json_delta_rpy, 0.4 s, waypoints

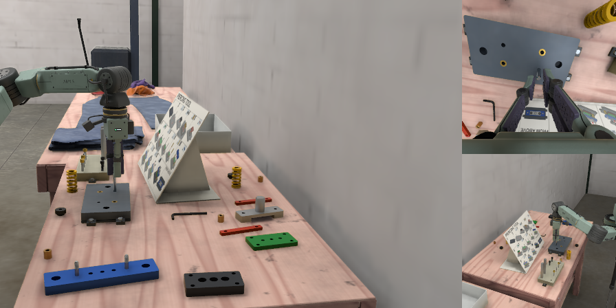R 617 62 90, 0 0 -100, 4 100 0, 15. Base. Camera 345 -1298 497, 40 88 -25, 91 -40 4

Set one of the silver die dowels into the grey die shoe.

{"arm": {"position": {"x": -4.8, "y": 3.2, "z": 12.1}, "rotation": {"roll": 0.1, "pitch": 0.0, "yaw": 0.0}}}
